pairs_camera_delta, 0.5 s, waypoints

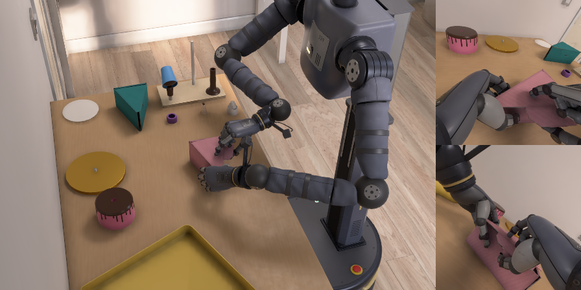R 24 29 1833, -51 77 37, -75 -19 -64, 24, tips 16 23 124, 15 80 125, 6 43 71, -10 40 64, -21 40 57. L -12 81 1817, -10 -2 99, 99 -9 10, 37, tips 15 -17 125, 21 -71 126, 4 -67 125, -13 -62 121, -28 -65 109. Base. Camera 2167, 0 -75 -66

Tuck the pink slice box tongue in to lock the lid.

R: position x=-6 y=-1 z=+3 rotation rx=-1.8 ry=-1.9 rz=+2.5 grip=-21 thumb thumb_x=+0 thumb_y=+6 thumb_z=-1 index index_x=+1 index_y=-9 index_z=-1 middle middle_x=+0 middle_y=+0 middle_z=+0 ring ring_x=+0 ring_y=+0 ring_z=+0 little little_x=+0 little_y=+0 little_z=+1 | L: position x=+0 y=+0 z=+0 rotation rx=+0.0 ry=+0.0 rz=+0.1 grip=-15 thumb thumb_x=+0 thumb_y=-21 thumb_z=-4 index index_x=+0 index_y=+14 index_z=-3 middle middle_x=+0 middle_y=+5 middle_z=-2 ring ring_x=+0 ring_y=+1 ring_z=+0 little little_x=+0 little_y=-1 little_z=+0 | base forward=+0 left=+0 turn_left=+0.0
